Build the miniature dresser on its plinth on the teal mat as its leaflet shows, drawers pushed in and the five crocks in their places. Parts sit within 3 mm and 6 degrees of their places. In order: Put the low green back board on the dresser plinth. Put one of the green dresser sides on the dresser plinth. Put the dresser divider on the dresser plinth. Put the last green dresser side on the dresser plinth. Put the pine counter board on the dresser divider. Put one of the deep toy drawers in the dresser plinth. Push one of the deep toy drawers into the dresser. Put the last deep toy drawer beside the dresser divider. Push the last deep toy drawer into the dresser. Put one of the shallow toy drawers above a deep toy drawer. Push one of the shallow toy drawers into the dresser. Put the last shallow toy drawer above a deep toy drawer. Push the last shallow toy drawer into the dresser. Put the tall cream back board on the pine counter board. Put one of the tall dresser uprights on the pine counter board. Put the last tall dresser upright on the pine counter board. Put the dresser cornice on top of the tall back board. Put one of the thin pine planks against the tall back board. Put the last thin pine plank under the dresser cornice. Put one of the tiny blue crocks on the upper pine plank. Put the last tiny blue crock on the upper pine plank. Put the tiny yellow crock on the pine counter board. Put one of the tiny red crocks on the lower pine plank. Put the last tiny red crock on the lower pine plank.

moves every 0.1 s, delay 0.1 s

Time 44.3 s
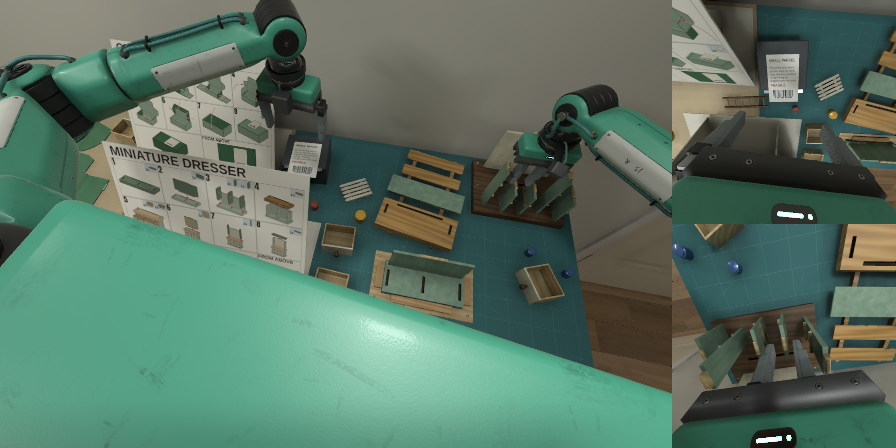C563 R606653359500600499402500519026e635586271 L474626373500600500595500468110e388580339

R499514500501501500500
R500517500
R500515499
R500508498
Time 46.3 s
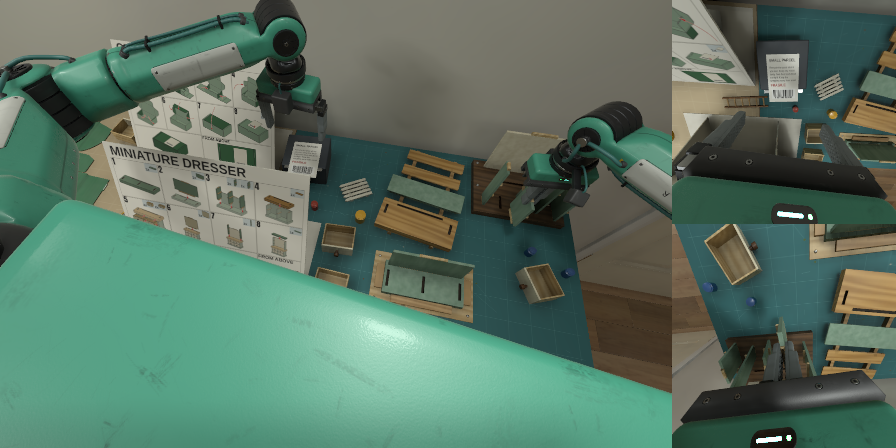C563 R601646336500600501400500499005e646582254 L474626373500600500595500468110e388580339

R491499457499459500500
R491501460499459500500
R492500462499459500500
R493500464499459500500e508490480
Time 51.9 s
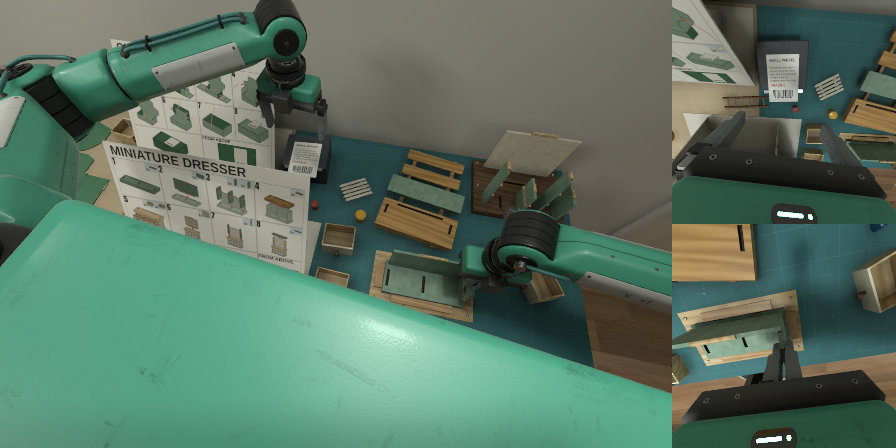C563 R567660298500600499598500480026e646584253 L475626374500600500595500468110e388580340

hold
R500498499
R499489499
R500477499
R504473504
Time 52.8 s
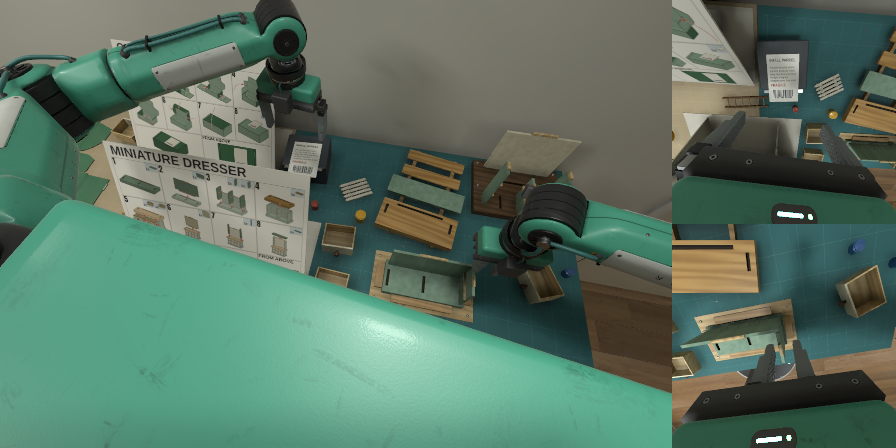C563 R574648306500600499598500480026e648576253 L475626374500600500595500468110e388580340

R540496547
R541496548
R541495548
R541495548
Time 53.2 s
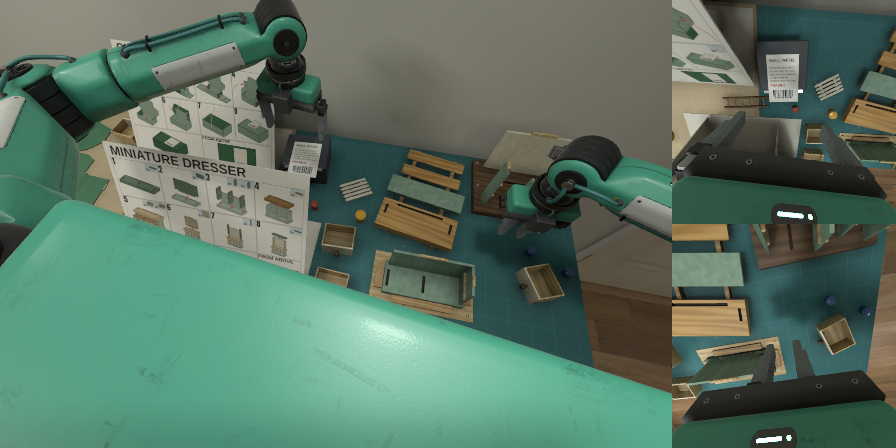C563 R592647327500600499598500480026e647573256 L475626373500600500595500468110e388580339

R541496548e492494521
R539497545
R535497541
R526503531
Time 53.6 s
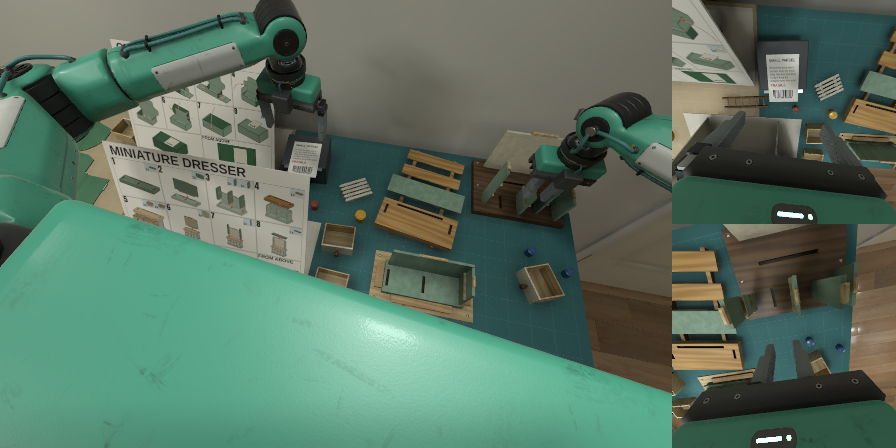C563 R609645348500600499598500480026e644571265 L474626373500600500595500468110e388580339

R517510520502499499500
R509516510
R504519504
R501514501
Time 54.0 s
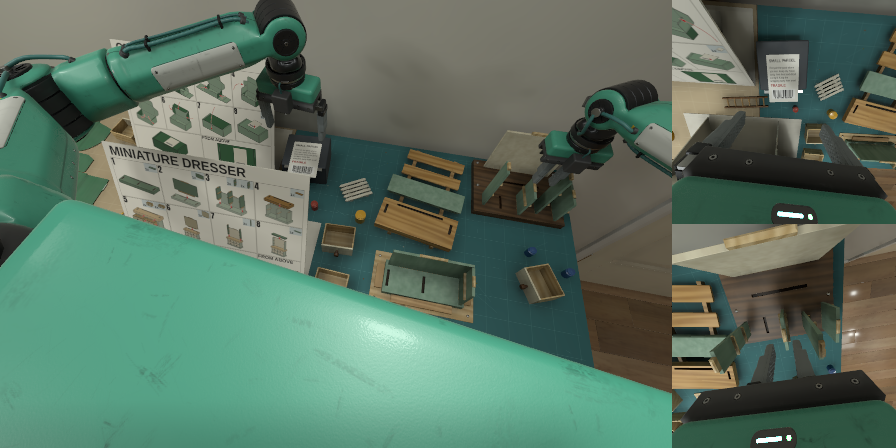C563 R616650356500600500598500481026e641574269 L474626373500600500595500468110e388580339

R501505500
hold
hold
hold
hold
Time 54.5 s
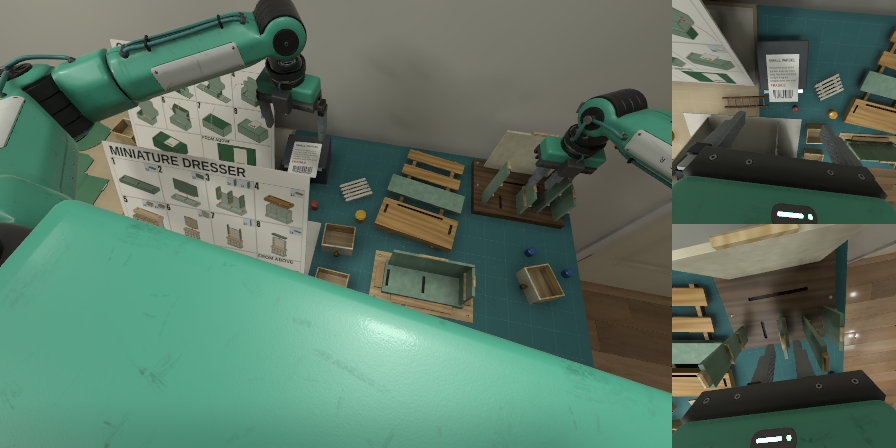C563 R617653357500600500598500481026e640575269 L474626373500600500595500468110e388580339

R499507499
R499514500499500501500
R500516500
R500514499
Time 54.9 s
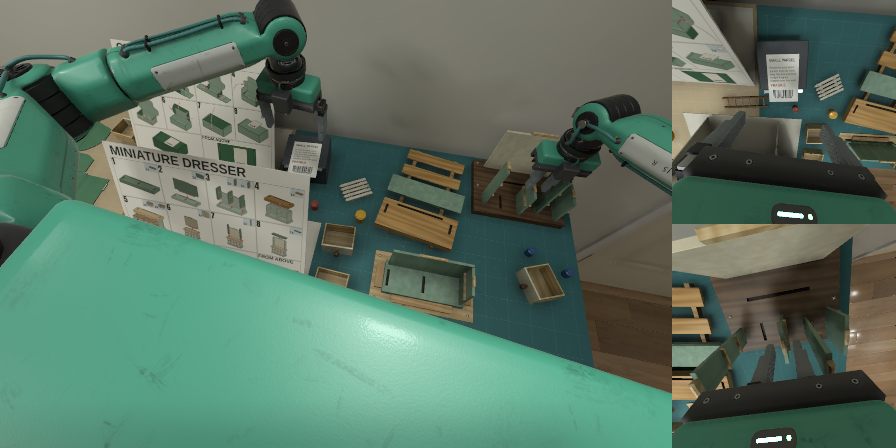C563 R617658357499600499598501481026e639577270 L474626373500600500595500468110e388580339

R500508498
R500502499
hold
hold
R499499499500500500474
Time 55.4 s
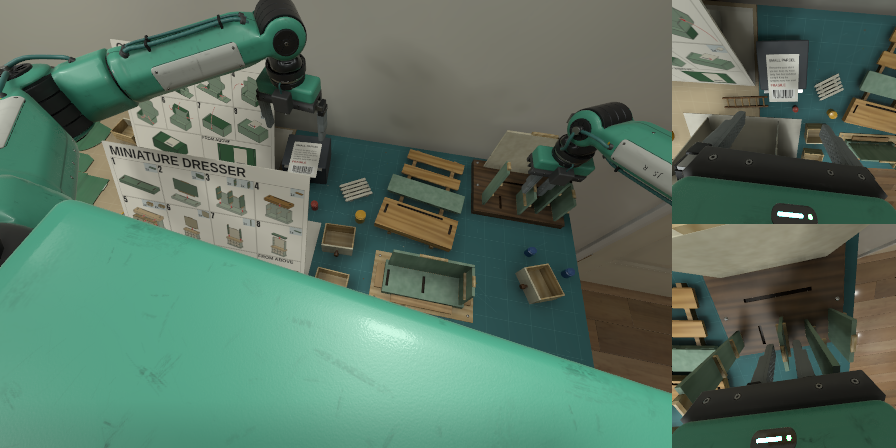C563 R617661357499600499598500481026e639579270 L474626373500600500595500468110e388580339

hold
hold
hold
R500497499
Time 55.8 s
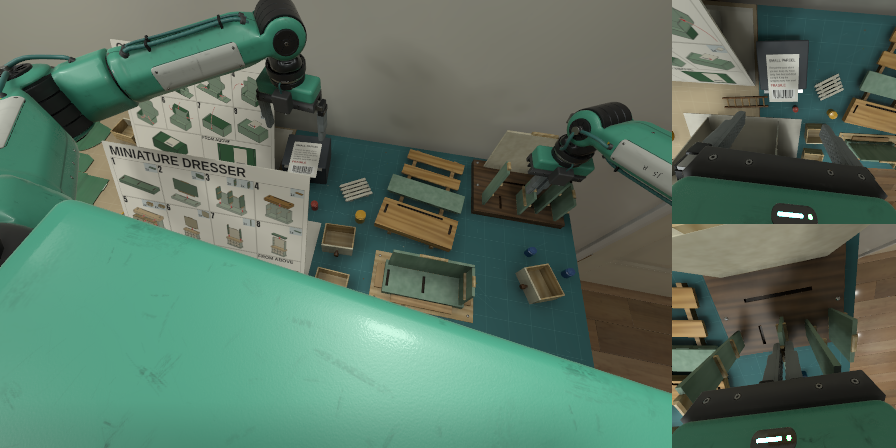C563 R617661357499600499598500481005e638579270 L474626373500600500595500468110e388580339

R500491499
R500485497
R498478490
R495474480
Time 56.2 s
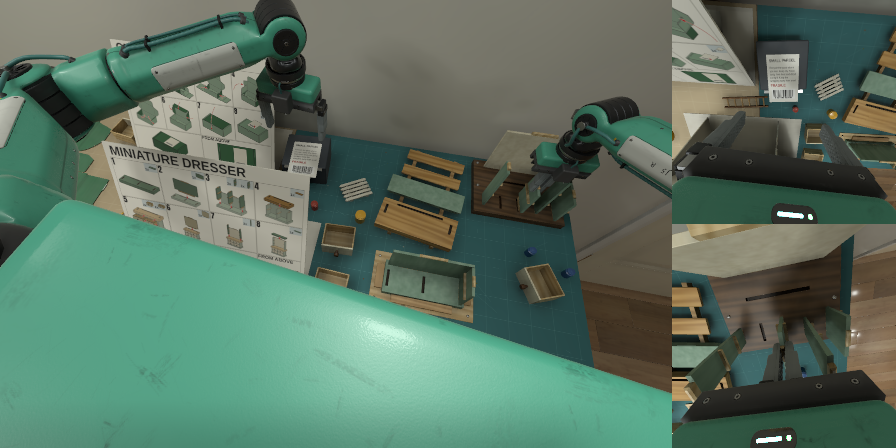C563 R616655355500600499598500481005e641576268 L474626373500600500595500468110e388580339

R493472468
R491471460
R489469467
R486469478
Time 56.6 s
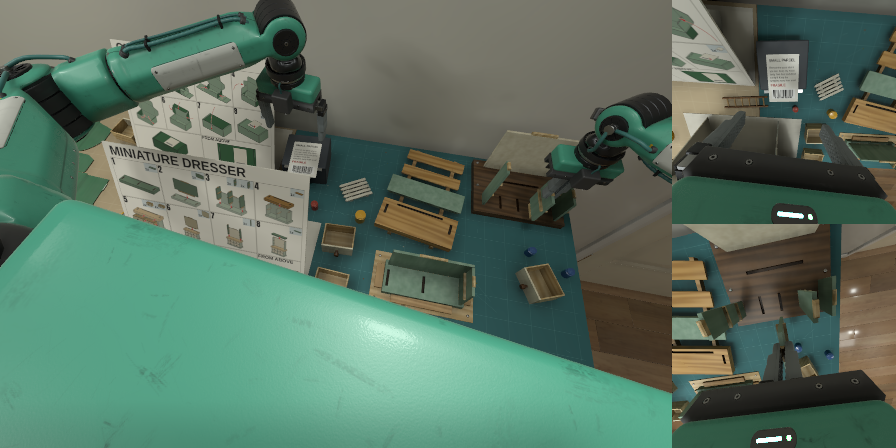C563 R613642342500600500598500481005e648570257 L474626373500600500595500468110e388580340

R474472479
R461477473
R453485467
R449493463500500500500e499499502
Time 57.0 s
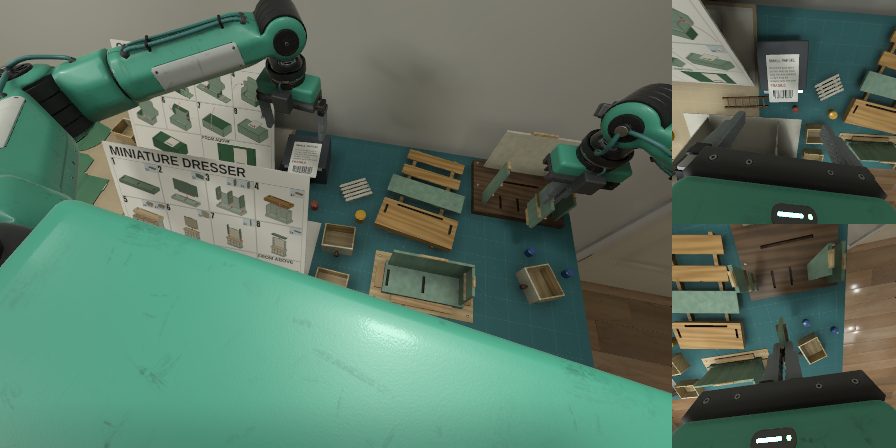C563 R598632330500600500598500481005e650567253 L475626373500600500595500468110e388580339

R447498462
R446499462
R446501462
R446501462
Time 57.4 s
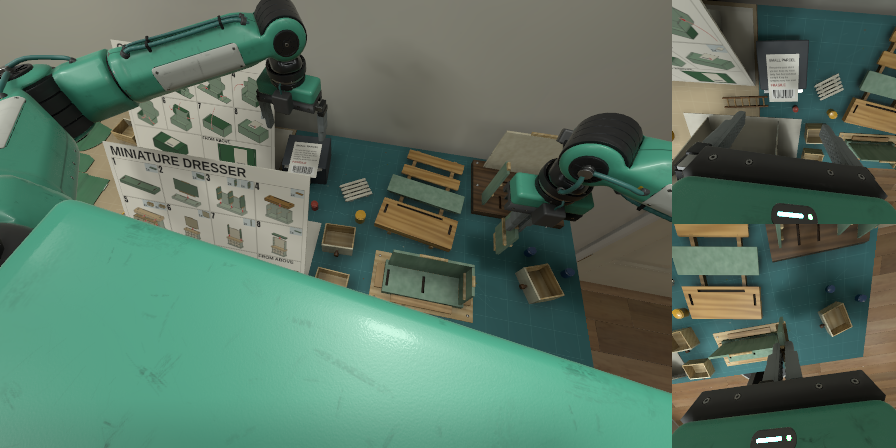C563 R574632314500600500598500481005e648569257 L475626374500600500595500468110e388580339

R446503462
R448506464500501500500
R454514467e479519529
R462521473
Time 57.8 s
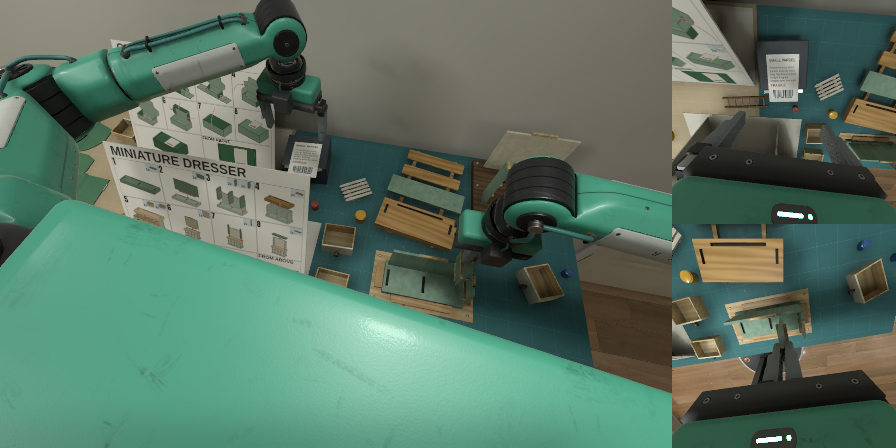C563 R552636298501600500598499480005e640577269 L475626374500600500595500468110e388580339

R475526483
R488528493
R497525502
R501519507
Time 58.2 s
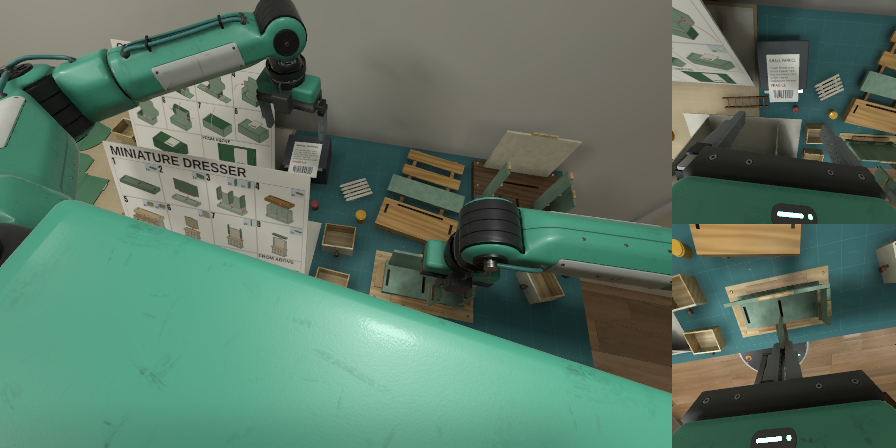C563 R545647294500600499598500480005e635585272 L475626374500600500595500468110e388580339

R501509506
R500502502
hold
hold
R502505506
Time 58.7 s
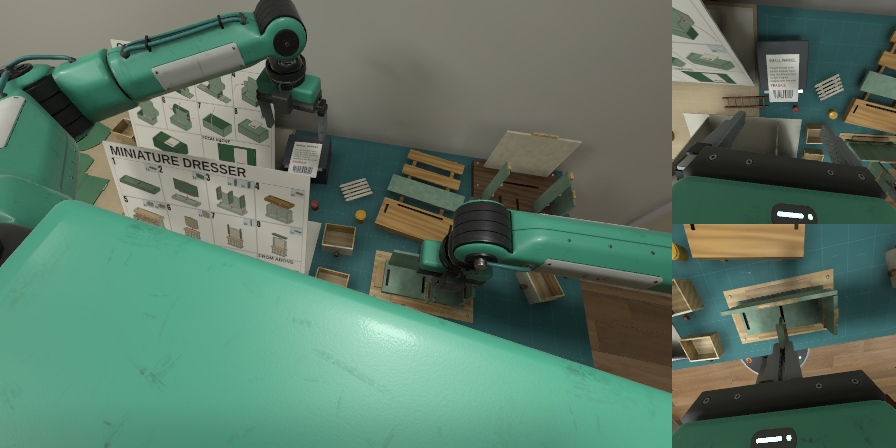C563 R546650296500600500598500480005e635586272 L475626373500600500595500468110e388580339

R504511513
R503514513
R502513509
R501508504
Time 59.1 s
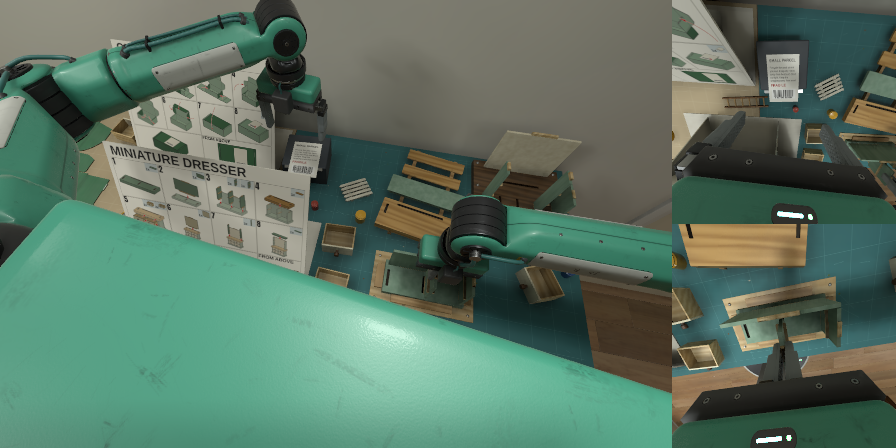C563 R546655301500600499598500480005e634588272 L475626373500600500595500468110e388580339

R501502500
hold
hold
hold
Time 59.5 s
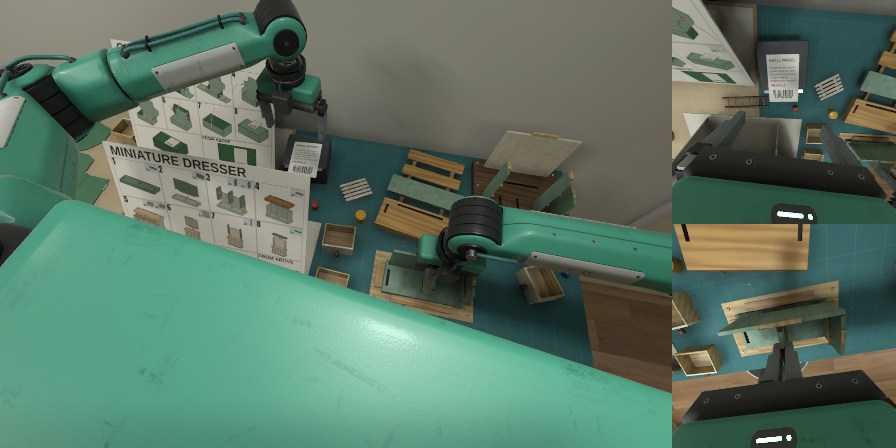C563 R547656302500600500598500480005e634588272 L475626373500600500595500468110e388580339

R501500500
hold
R501501499
R500502499
R500503499
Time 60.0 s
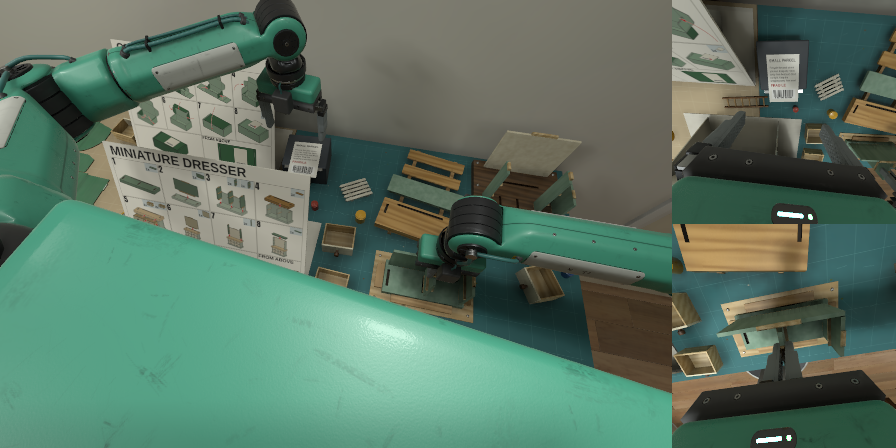C563 R547657302500600500598500480005e634588272 L475626373500600500595500468110e388580339

R500504499
R500504499
R500505499
R500507499
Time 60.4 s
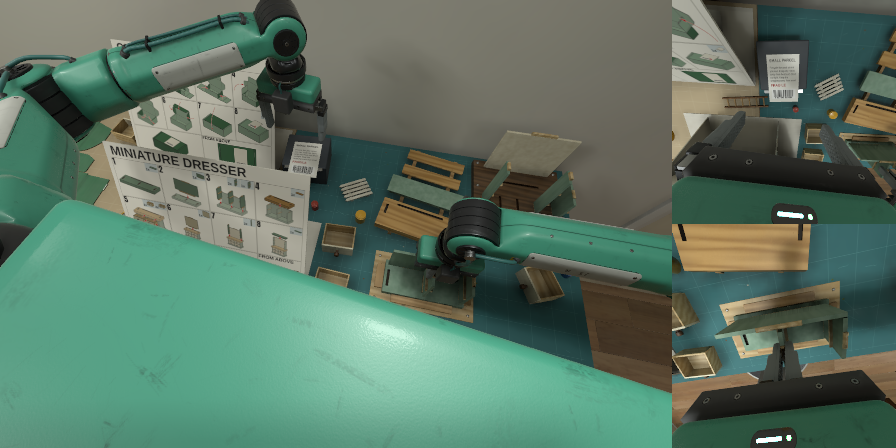C563 R547658302500600500598500480005e634589272 L475626374500600500595500468110e388580339

R501505499
R501502499
hold
hold
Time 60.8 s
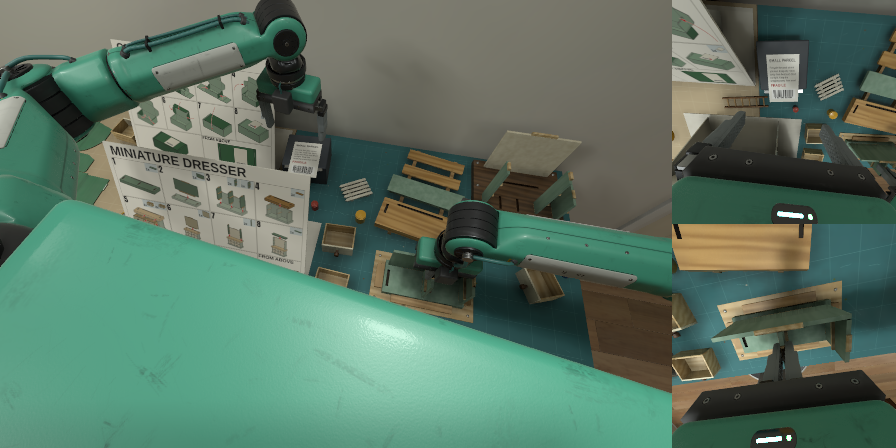C563 R547660302500600499598500480005e634590272 L475626374500600500595500468110e388580340

R500499499500500500500
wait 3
R500500499500500500521
hold
hold
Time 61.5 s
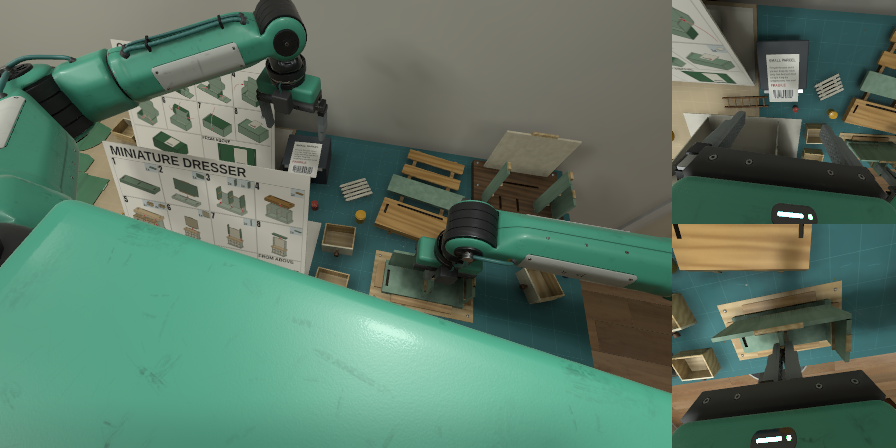C563 R547660302500600499598500480024e633590272 L475626373500600500595500468110e388580339

hold
R500498499
R500489499
R500478499
R506473497500502500500
